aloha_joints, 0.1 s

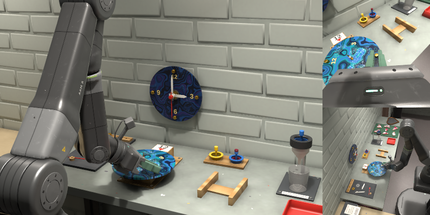R joints -4 47 130 -137 53 -3, 498 -43 64, 65 -50 -57, -61 -79 0, 11. Torso joints 482. Base. Camera -513 -598 649, 84 44 -33, 45 -89 -4
[-0.068, 0.818, 2.263, -2.392, 0.917, -0.048, 0.10, 0.482, 0.000, 0.000, 0.000]

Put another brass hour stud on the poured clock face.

[-0.146, 0.815, 2.305, -2.332, 0.948, -0.016, 0.07, 0.482, 0.000, 0.000, 0.000]
